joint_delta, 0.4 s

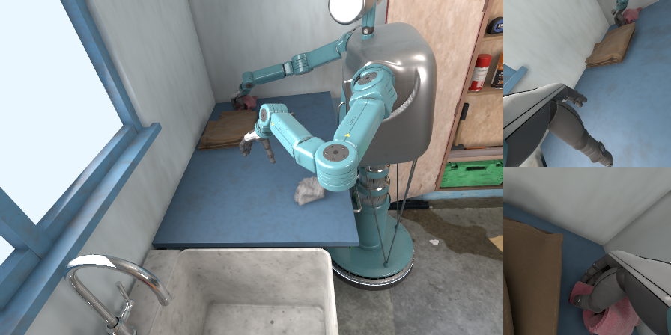R joints 68 29 -59 43 31 -56 54, 682 -397 867, 2 -1 -100, 83 -56 3, 26, tips 14 26 125, 21 67 125, 4 67 125. L joints 70 72 -64 131 64 -64 34, 430 242 1012, 0 0 -100, -89 45 0, 96, tips 15 12 123, 22 -106 124, 4 -106 125. Torso joints 328. Base. Camera 184 1077 1634, 26 -75 -61, -97 -19 -17

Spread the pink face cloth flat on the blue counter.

R487512496536481488530487t501507500i500494500m500494500 L501498500499500499500500t500500500i500500501m500500500 B500500500
